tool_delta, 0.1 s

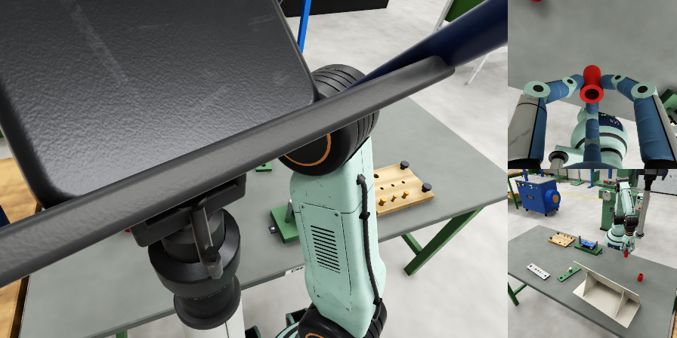R -179 591 446, -2 100 1, 98 2 19, 25, tips 0 -20 146, 17 10 146, -18 11 146. Base. Camera 759, 2 73 69, 100 -3 0

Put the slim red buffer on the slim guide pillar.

R496558487499500495485t500507497i492495496m508496496 B500500500
